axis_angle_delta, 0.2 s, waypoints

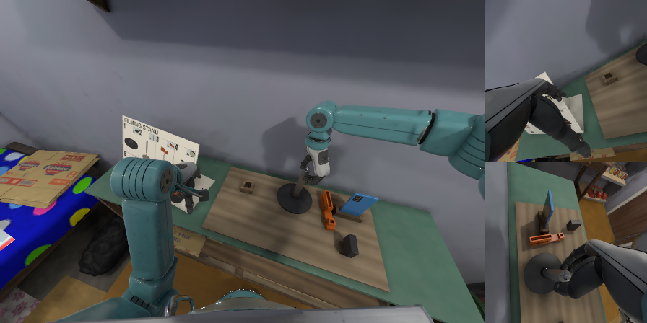R 487 -243 193, 40 15 -91, -84 -33 -43, 24, tips 15 26 124, 21 67 125, 4 65 125. L 392 130 236, 0 0 -100, -100 1 0, 96, tips 15 12 123, 21 -106 124, 4 -106 125. Base. Camera 124 -3 639, 69 -2 -73, -3 -100 0

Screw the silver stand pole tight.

right position: 0.0 0.0 0.0; rotation: 0.00 0.00 -1.00 21.9; gripper: 1.0; thumb: 0.1 1.0 -0.2; index: 0.0 -0.6 -0.1; middle: 0.0 -0.5 -0.1
left position: 0.0 -0.1 0.0; rotation: 0.04 -0.23 0.97 0.5
base: 0.0 0.0 0.0
